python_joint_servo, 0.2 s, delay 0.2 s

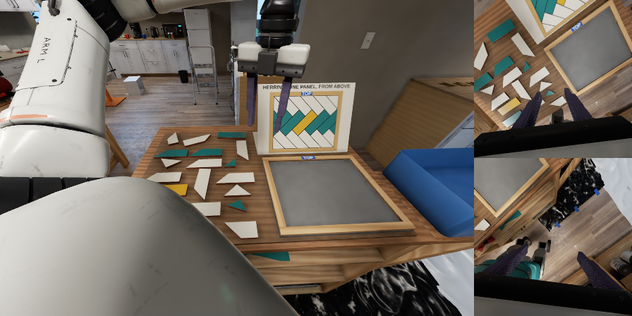R joints -7 138 40 121 -36 85 -131, 299 -222 308, 0 0 -100, 0 -100 0, 128. L joints 141 48 -122 97 123 -95 63, 433 273 285, -1 -1 -100, 38 -93 1, 59. Torso joints 398. Base. Head 46 42. Camera 128 60 494, 52 53 -67, 72 -70 0
right.servo_j([-0.114, 2.400, 0.690, 2.110, -0.633, 1.484, -2.289])
right.gripper.move(0.128)
left.servo_j([2.456, 0.832, -2.128, 1.689, 2.150, -1.656, 1.103])
left.gripper.move(0.059)
torso.move(0.398)
base.move(0.000, 0.000, 0.000)
head.move(0.800, 0.733)

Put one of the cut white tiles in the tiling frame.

right.servo_j([-0.114, 2.401, 0.691, 2.110, -0.633, 1.484, -2.289])
left.servo_j([2.434, 1.047, -2.221, 1.640, 1.970, -1.675, 1.051])
